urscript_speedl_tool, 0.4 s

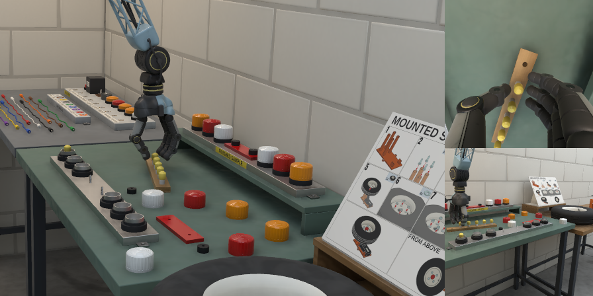R -176 542 2118, 5 100 2, 90 -5 44, 31, tips 0 -28 176, 30 26 178, 0 26 178, -30 26 178. Camera 1448, 1 24 97, 100 -5 0

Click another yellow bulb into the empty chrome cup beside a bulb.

speedl(in_tool([-0.001, -0.002, 0.005, 0.00, 0.00, 0.00]), a=5)
rq_move(204)
set_thumb([0.000, 0.004, 0.000])
set_index([0.000, 0.000, 0.000])
set_middle([0.000, -0.004, 0.000])
set_ring([0.000, 0.000, 0.000])
